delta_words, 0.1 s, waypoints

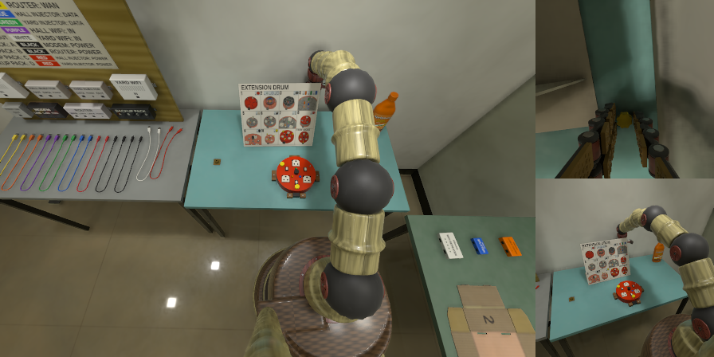R 201 829 782, 1 100 0, 8 0 100, 22. Base. Camera 856, 0 89 45, 100 0 0

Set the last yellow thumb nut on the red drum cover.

R left 1 up 1 away 1 tipaway 0 close 13 B500501500
